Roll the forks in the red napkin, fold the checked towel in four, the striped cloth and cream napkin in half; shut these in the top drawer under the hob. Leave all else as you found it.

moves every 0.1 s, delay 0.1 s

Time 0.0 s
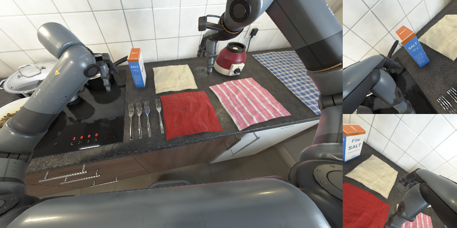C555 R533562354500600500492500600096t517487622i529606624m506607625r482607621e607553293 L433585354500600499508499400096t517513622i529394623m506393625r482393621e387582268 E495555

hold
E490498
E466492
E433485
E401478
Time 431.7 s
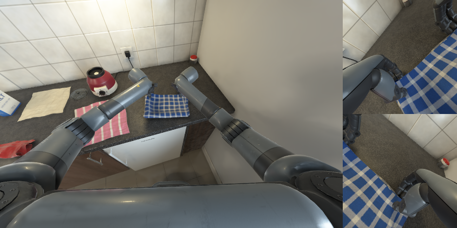C555 R516645393502599488483512598021t517529624i525566624m506566624r486566621e560598295 L464645389499599488488488401021t516472624i525435625m506434624r486434621e418591292 E498555

R500490502502500500500t500498500i500502500m500502500r500502500 L500491501502500500500t500502500i500498500m500499500r500498500
R500484502502500500500t500492500i501507500m500508500r499507500 L500485502502500499500t500507500i501493500m500493500r499494500
R500478502t500498500i500502500m500502500r500501500 L500478502t500502500i500498500m500498500r500499500
R500474502501500501500t500493500i501506500m500506500r499506500 L501474502501500500500t500506500i501494500m500493500r499494500
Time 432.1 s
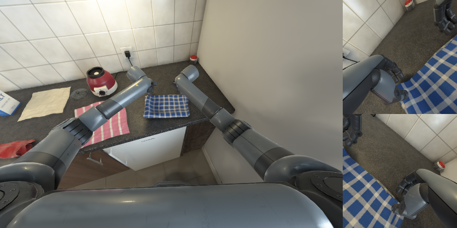C555 R516638394502600492483508598032t517523624i526571624m506572624r485571621e561598294 L464638390499600492488492401032t516478624i526429625m506429624r485429621e416590291 E498555

R500474502501500501500t500495500i500505500m500504500r500505500 L500474501501500500500t500505500i500495500r500495500
R500484501501500500500m500504500 L501484501501500500500
L500494501
hold
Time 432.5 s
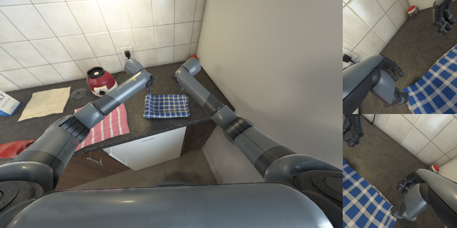C555 R516631395501600494483507598041t517518624i526576624m506576625r485576621e562597296 L464631391499600493488493401041t516482624i526424625m506424624r485424621e415588292 E498555

L500500500
hold
hold
R506498485505499501500t500497500i500502500m500503500r500502500 L503498480505499500500t500503500i500498500m500497500r500497500
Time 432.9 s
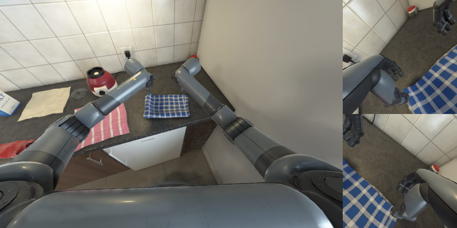C555 R516631395501600493483507598041t516518624i526576624m506576625r485576621e562597296 L464631391499600493488493401042t516482624i526424625m506424624r485424621e415588292 E498555

R511496471509498502500t500498500m500502500 L506496461509498500500t500502500i500499500m500498500r500498500e473517470
R514494463511498503500t500495500i500504500m500504500r500504500 L507494451511497499500t500505500i500496500m500496500r500496500e472518464
R514492463511498503500t500498500i500502500m500502500r500502500 L508493450511497499500t501502500i500498500m500499500r500498500
R514495465510499503500t500495500i500505500m500505500r500505500e528517460 L508495452511497500500t501505500i500495500m500495500r500495500
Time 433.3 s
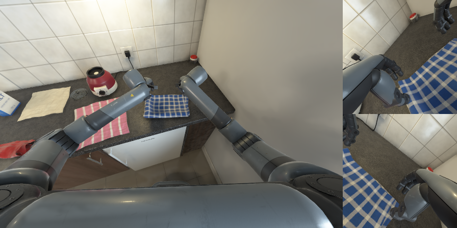C555 R521629383498600507480493598048t516515624i526579624m506579625r485579621e571605285 L467629376500600507491507401048t516486624i526421625m506421625r485421621e406593282 E498555

R514497467510499503500t500498500i500502500m500502500r500502500 L508497454511498500500t500502500i500498500m500498500r500498500
R514497467510498503500t500494500i500505500m500505500r500505500 L507497454510498499500t500505500i501495500m500495500r500495500
R513495465510498502500t500498500i500502500m500502500r500502500 L508496453510497499500t500502500i500498500m500498500r500498500
R513495464511498502500t500494500i501505500m500505500r499506500 L508495452511497500500t500506500i501495500m500494500r500495500e492510466
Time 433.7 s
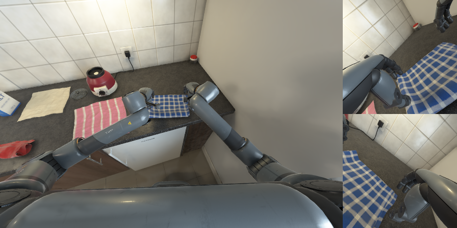C555 R526627369494597523479476595057t516510624i527583625m506583625r484583621e582612266 L470627356500597523495523403056t517490624i527417625m506417625r484417621e400600266 E498555

R513495465511498503500t501498500i500502500m500502500r500502500 L508496452511497500500t500502500i500498500m500498500r500498500e493508466
R513496466510498503500t501494500i501506500m500506500r499506500 L508497454511497500500t500506500i501494500m500494500r499494500e495508465
R514496467510499503500t500498500i500503500m500502500r500502500 L508497454511498500500t500503500i500497500m500498500r500497500e497507465
R514496467510499502500t500494500i501506500m500506500r499505500 L508497454510498499500t500506500i501494500m500494500r499494500e497505466
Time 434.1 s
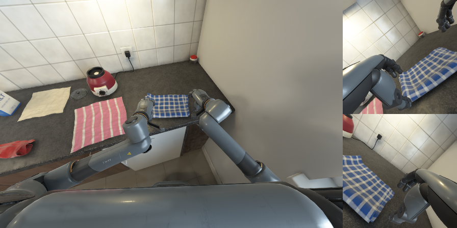C555 R532625354489592538477460589066t517506624i527588625m506588625r484588621e589614245 L473625336499592540500540408066t517494624i527412625m506412625r484412621e397604251 E498555

R512497468510498502500m500504500 L507496457510497499500m500496500e498503469
R508498480r500503500 L504498473
L502500491
R500502503500500500500
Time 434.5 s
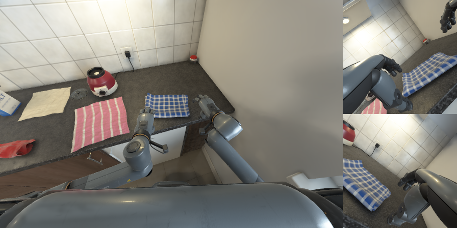C555 R536623344486586549476450583075t517501624i528592625m506592625r483592621e592612226 L476623323499586550503550414075t517499624i528408625m506408625r483407621e396606240 E498555

hold
L500501500500500500500
hold
R500499498
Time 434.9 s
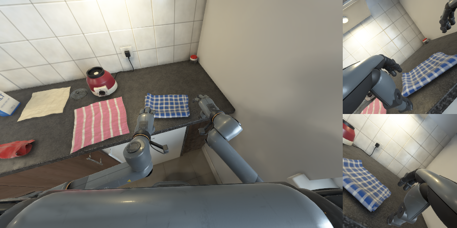C555 R536623344486586548476450583075t517501624i528592625m506593625r483592621e592612224 L476623322499587550503550413075t517499624i528407625m506407625r483407621e396606238 E498555

hold
B500500503
L499500501 B500500508
B500500515
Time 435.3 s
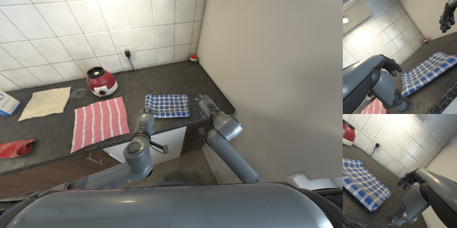C555 R536623344486586548476450583075t517501624i528592625m506593625r483592621e592612224 L476623322499587550503550413075t517499624i528407625m506407625r483407621e396606238 E498555

B500500521
B500500526
B500500530
R499500501 B500500535
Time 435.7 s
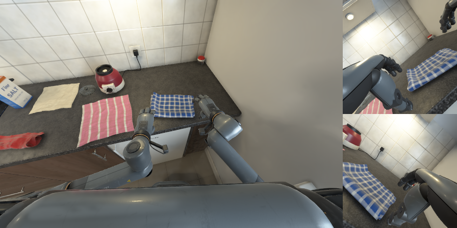C555 R536623344486586548476450583075t517501624i528592625m506593625r483592621e592612223 L475623322499587550503550413075t517499624i528407625m506407625r483407621e396606239 E498555

B500500541
B500500546
L499500499 B500500550
B500500554
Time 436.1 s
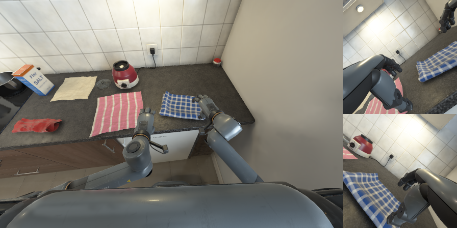C555 R535623344486586548476450583075t517501624i528592625m506593625r483592621e592612223 L475623322499587550503550413075t517499624i528407625m506407625r483407621e396606240 E498555

B501500559
B501500563
R499500500 B500500567
B500500570
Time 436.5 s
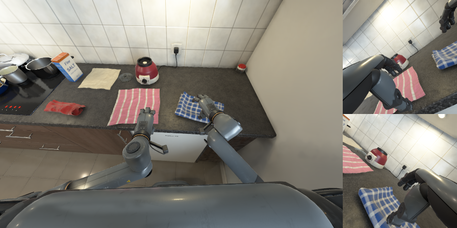C555 R535623344486587548476450583075t517501624i528592625m506593625r483592621e592612222 L475623322499587550503550413075t517499624i528407625m506407625r483407621e396606241 E498555

B500500573
B500500576
B500500579
B501500581
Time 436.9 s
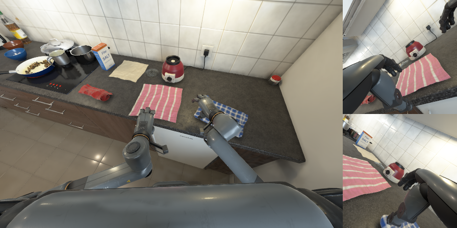C555 R535623344486586548476450583075t517501624i528592625m506593625r483592621e592612222 L475623322499587550503550413075t517499624i528407625m506407625r483407621e397606241 E498555

L499500500 B501500583
B500500585
B500500586
L500499499 B501500586
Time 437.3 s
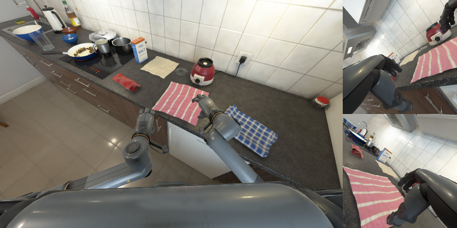C555 R535623344486587548476450583075t517501624i528592625m506593625r483592621e592612221 L475623322499587550503550413075t517499624i528407625m506407625r483407621e396605241 E498555

B501500586
B500500586
B500500586
B500500585
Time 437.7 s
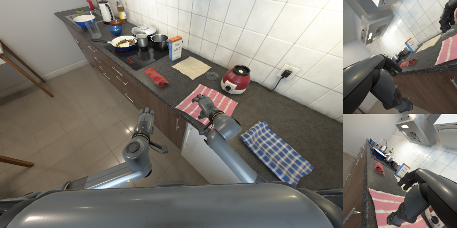C555 R535623344486587548476450583075t517501624i528592625m506593625r483592621e592612221 L475623322499587550503550413075t517499624i528407625m506407625r483407621e396605241 E498555

B500500584
B500500582
B501500580
B501500578
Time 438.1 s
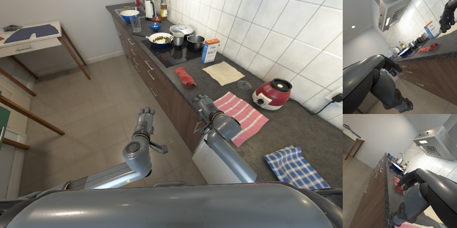C555 R535623344486587548476450583075t517501624i528592625m506593625r483592621e592612222 L475623322499587550503550413075t517499624i528407625m506407625r483407621e396605241 E498555

B500500575
B500500572
B500500568
B500499565
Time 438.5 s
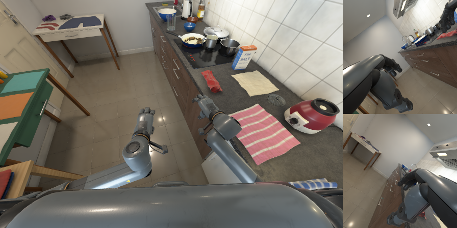C555 R535623344486587548476450583075t517501624i528592625m506593625r483592621e592612222 L475623322499587550503550413075t517499624i528407625m506407625r483407621e396605241 E498555

B500499561
L501500500 B500499556
B501499552
B501499547
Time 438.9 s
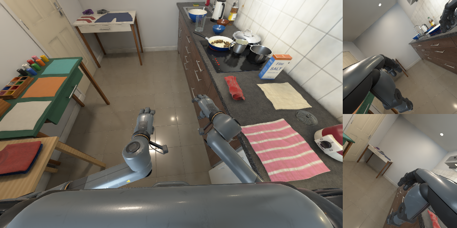C555 R535623344486587548476450583075t517501624i528592625m506593625r483592621e592612223 L475623322499587550503550413075t517499624i528407625m506407625r483407621e396606240 E498555

R501500500 B500499543
B500499538
B500499532
B500499526
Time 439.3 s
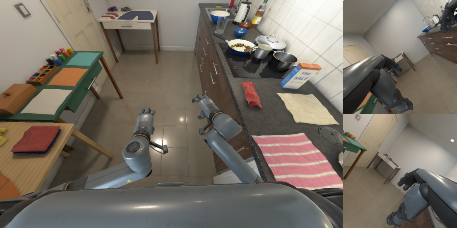C555 R535623344486586548476450583075t517501624i528592625m506593625r483592621e592612224 L475623322499587550503550413075t517499624i528407625m506407625r483407621e396606239 E498555

L501500501 B500499521
R501500500 B501499516
L501500500 B501499511
R501500500 B500499506
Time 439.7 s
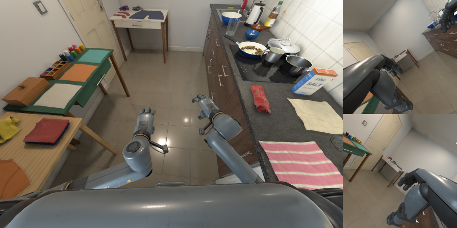C555 R536623344486586548476450583075t517501624i528592625m506593625r483592621e592612224 L476623322499587550503550413075t517499624i528407625m506407625r483407621e396606239 E498555

B503499502
B511499499
B522499500
B533500504
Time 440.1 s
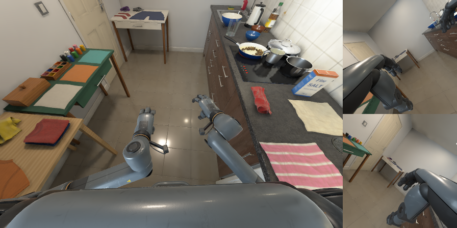C555 R536623344486586549476449583075t517501624i528592625m506593625r483592621e592612226 L476623323499586551503551414075t517499624i528407625m506407625r483407621e396606240 E498555

B542500509
B549500509
B555501508
B561501508
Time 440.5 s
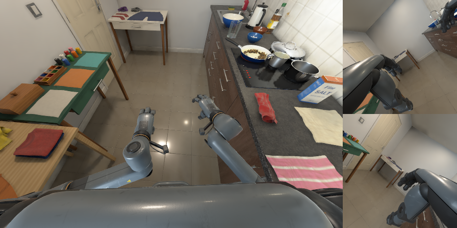C555 R536623344486586548476450583075t517501624i528592625m506593625r483592621e592612221 L476623322499587550503550413075t517499624i528407625m506407625r483407621e396606235 E498555

B565501506
B567501505
B567502505
B566502504
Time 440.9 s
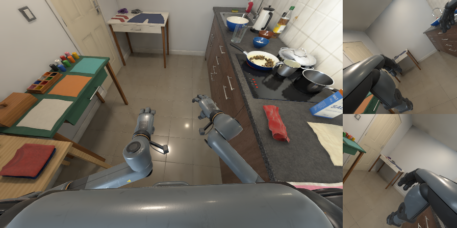C555 R536623344486587548476450583075t517501624i528592625m506593625r483592621e592612224 L476623322499587550503550413075t517499624i528407625m506407625r483407621e396606238 E498555

B562502502
B558502500
B552501499
B544501498
